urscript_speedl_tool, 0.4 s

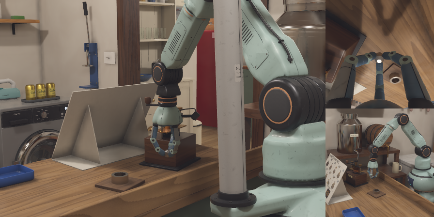R 14 375 1393, 0 100 0, -44 0 -90, 16, tips 0 -18 146, 14 8 146, -13 7 146. Base. Camera 457, 0 17 99, 100 1 0

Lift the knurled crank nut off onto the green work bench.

speedl(in_tool([0.006, 0.019, 0.136, -0.01, -0.01, 0.20]), a=5)
rq_move(252)
set_thumb([0.000, 0.000, 0.000])
set_index([0.000, 0.000, 0.000])
set_middle([0.000, 0.000, 0.000])
set_base([0.000, 0.000, 0.000])
